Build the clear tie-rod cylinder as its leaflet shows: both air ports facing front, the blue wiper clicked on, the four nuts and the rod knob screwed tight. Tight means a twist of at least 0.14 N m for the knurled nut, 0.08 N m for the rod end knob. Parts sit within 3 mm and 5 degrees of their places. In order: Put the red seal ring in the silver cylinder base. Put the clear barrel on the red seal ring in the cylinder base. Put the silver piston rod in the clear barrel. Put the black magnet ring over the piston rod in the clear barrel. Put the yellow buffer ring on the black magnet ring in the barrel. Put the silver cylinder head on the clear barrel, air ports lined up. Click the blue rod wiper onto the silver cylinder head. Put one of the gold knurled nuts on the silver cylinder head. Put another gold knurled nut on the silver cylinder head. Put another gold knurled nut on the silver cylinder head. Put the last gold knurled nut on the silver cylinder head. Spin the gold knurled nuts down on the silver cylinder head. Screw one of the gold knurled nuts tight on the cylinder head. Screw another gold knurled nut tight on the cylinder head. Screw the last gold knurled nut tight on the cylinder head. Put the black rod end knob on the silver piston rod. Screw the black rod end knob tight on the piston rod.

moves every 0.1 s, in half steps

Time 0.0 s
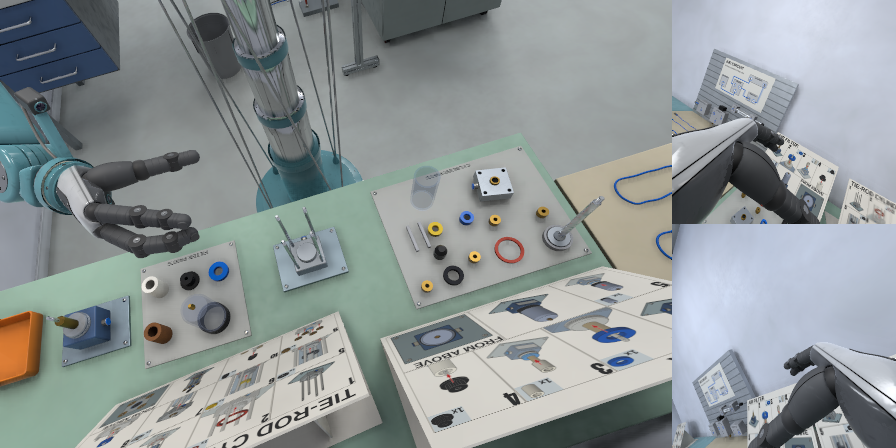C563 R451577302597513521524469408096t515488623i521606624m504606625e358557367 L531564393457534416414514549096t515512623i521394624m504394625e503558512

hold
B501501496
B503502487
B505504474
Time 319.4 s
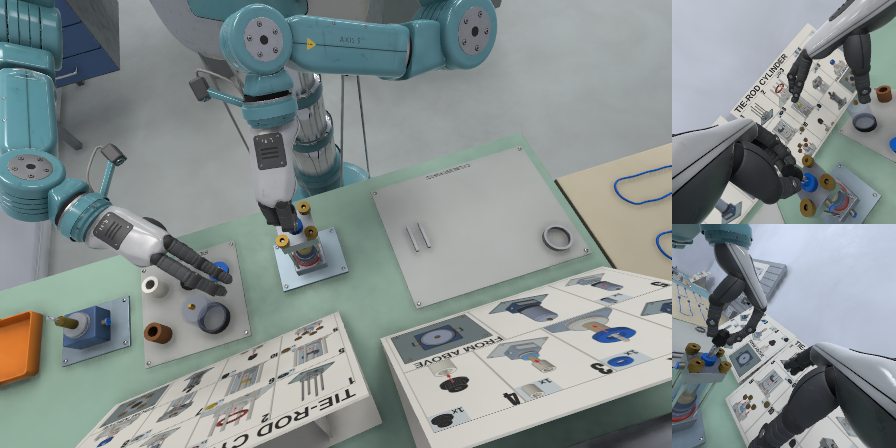C563 R440616295546588489571456445096t515488623i521606624m504606625e373580377 L469615314500600500489500599015t515471624i523442625m507441625e530590367

L500512500
L500508500
L500500500t502479493m499510495
hold
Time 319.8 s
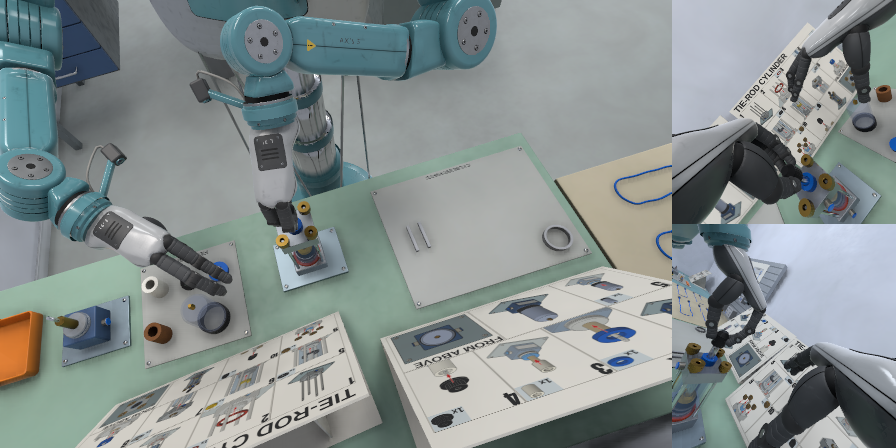C563 R440616295546588489571456445096t515488623i521606624m504606625e373580377 L469615314500600500489500599015t515471624i523442625m506441625e530590367

hold
Lt502480493i499510496
hold
hold
L500500500500524500500t502482494i498508497m500509496
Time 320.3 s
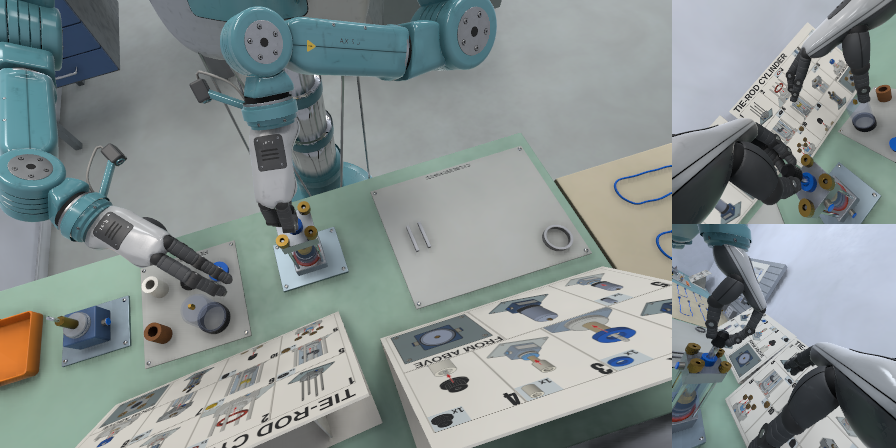C563 R440616295546588489571456445096t515488623i521606624m504606625e373580377 L469615314500600500491500600014t515471624i525442625m506441625e530590367

L500502500500552500500
L500502500500580500500
L498502501502600499500t502479494i498509497m499510496
L499502503502610499500t502477492i497510496m499511495
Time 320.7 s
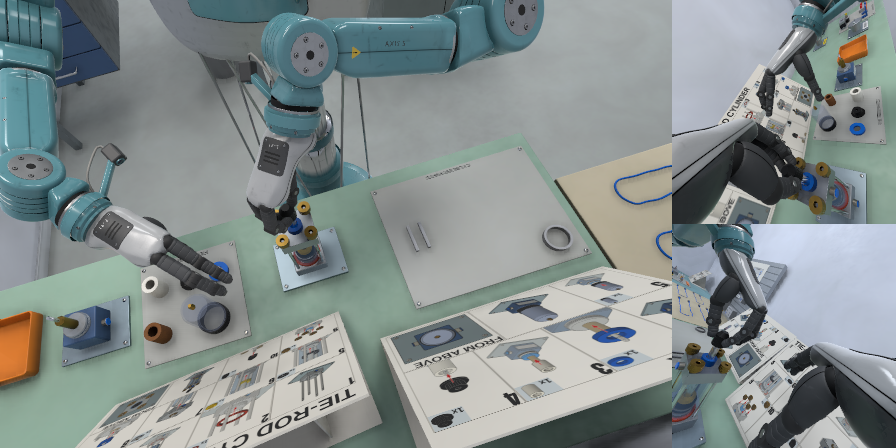C563 R440616295546588489571456445096t515488623i521606624m504606625e373580377 L468615314501600500549499587014t515471624i525442625m507441625e543585366

L501502502501612502500t502474491i497511496m499512494
L501502502502610504500t502475491
L501504502503610501500
L501504502503610501500
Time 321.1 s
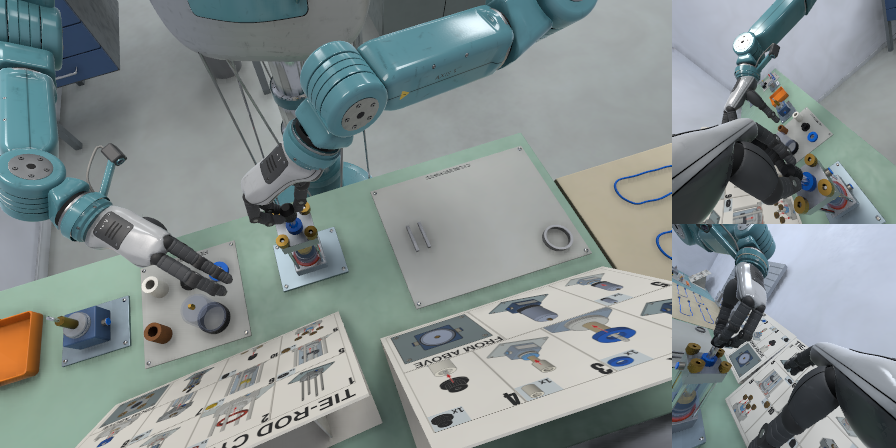C563 R440616295546588489571456445096t515488623i521606624m504606625e373580377 L468615315501600500596499526014t515471624i524442625m507441625e551573359

L501502502503612501500
L501504502501612502500
L501504502501612502500
L501504502502612499500
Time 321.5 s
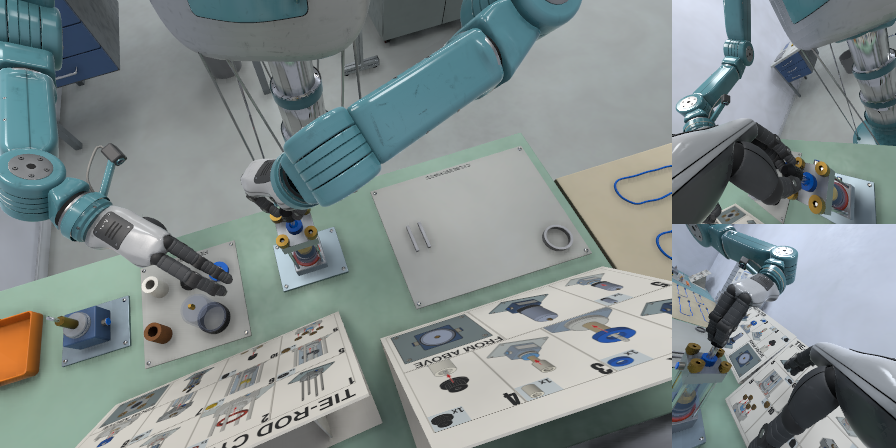C563 R440616295546588489571456445096t515488623i521606624m504606625e373580377 L468615315499600500586501450014t515470624i524442625m507441625e541568349

L502504499501612497500
L502504499501612497500
L502504499501610497500
L502504499501594497500e414456476
